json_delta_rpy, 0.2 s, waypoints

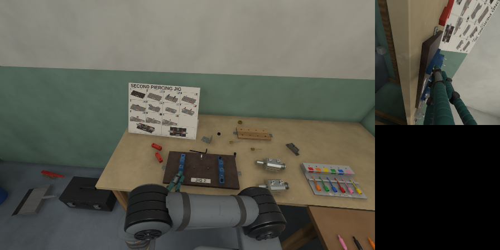R 423 248 50, 94 -27 -22, 34 80 49, 15. Base. Camera 24 176 710, 75 7 -66, 9 -100 0

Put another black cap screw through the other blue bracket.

{"arm": {"position": {"x": -0.3, "y": 3.0, "z": 1.0}, "rotation": {"roll": 0.0, "pitch": 0.0, "yaw": 0.5}, "grip": 0.20}, "base": {"forward": -0.2, "left": 0.0, "turn_left": 0.0}}
